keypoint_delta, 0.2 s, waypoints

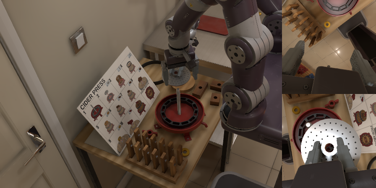R 36 973 1051, -34 84 -43, -84 -6 54, 31. L 43 813 845, 0 100 0, 99 0 17, 94. Base. Camera 1219, -9 72 69, 99 12 0

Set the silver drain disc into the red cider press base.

R490503443506490493555496451 L500500500 B499500500
